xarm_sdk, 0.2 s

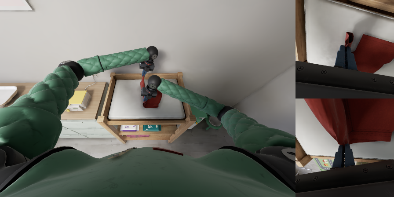R 564 19 997, -2 30 -95, 5 -95 -31, 4. L 776 34 1063, -1 31 -95, 5 -95 -31, 3. Base. Head 0 56. Camera 137 -1 1658, 55 0 -83, 0 -100 0
right.set_servo_cartesian([563.6, 19.2, 996.6, -162.2, 0.2, 3.3])
right.set_gripper_position(30)
left.set_servo_cartesian([775.9, 34.3, 1063.5, -161.6, -0.1, 2.7])
left.set_gripper_position(26)
base.move(0.0, 0.0, 0.0)
head.move(-0.1, 56.0)

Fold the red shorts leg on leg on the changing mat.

right.set_servo_cartesian([563.8, 0.7, 997.1, -158.7, 0.1, 3.3])
right.set_gripper_position(0)
left.set_servo_cartesian([777.2, 2.0, 1064.7, -158.6, -0.2, 2.7])
left.set_gripper_position(47)
base.move(0.0, 0.1, 0.0)
